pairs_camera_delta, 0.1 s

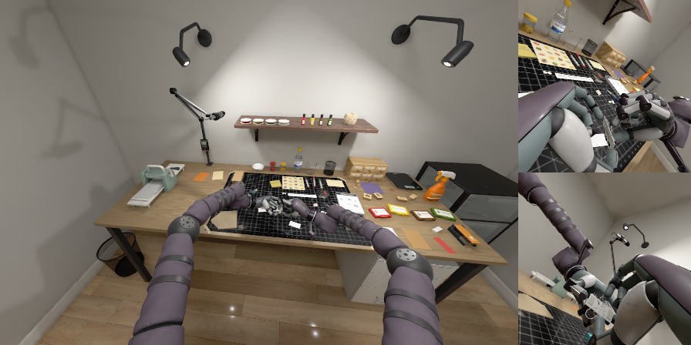R 111 198 924, -77 17 62, -42 -86 -28, 16, tips 15 18 122, 16 62 123, 6 35 74, -8 33 65, -22 33 59. L 117 206 920, 81 53 -23, -49 41 -77, 29, tips 15 -10 123, 15 -74 123, 7 -35 80, -8 -32 70, -22 -32 63. Camera 792, 0 -84 -54

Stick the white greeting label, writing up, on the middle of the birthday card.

R: position x=+0 y=+0 z=+0 grip=-2 thumb thumb_x=+0 thumb_y=+1 thumb_z=-1 index index_x=+0 index_y=-3 index_z=-1 middle middle_x=+0 middle_y=+0 middle_z=+0 ring ring_x=+0 ring_y=+0 ring_z=+0 little little_x=+0 little_y=+0 little_z=+0 | L: position x=+1 y=-1 z=+0 rotation rx=+0.0 ry=+0.2 rz=+0.1 grip=-1 thumb thumb_x=+0 thumb_y=-2 thumb_z=-1 index index_x=+0 index_y=+2 index_z=-1 middle middle_x=+0 middle_y=+0 middle_z=+0 ring ring_x=+0 ring_y=+0 ring_z=+0 little little_x=+0 little_y=+0 little_z=+0
